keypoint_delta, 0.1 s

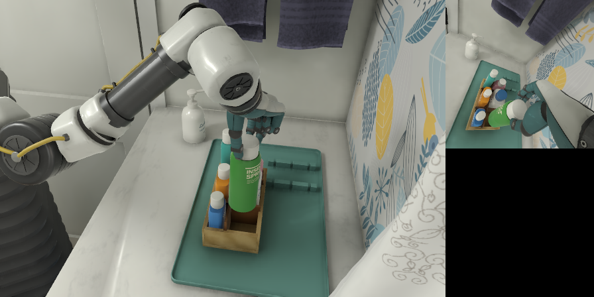R 45 406 522, -1 100 0, 53 0 85, 37, tips 15 20 124, 24 72 125, 6 72 126, -10 43 56, -22 42 51. Base. Camera 674, 0 62 78, 100 -1 0

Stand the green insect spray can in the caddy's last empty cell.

R503524505508500511493500486t501513497i499494498m500494498r500500500l501499501 B500500500
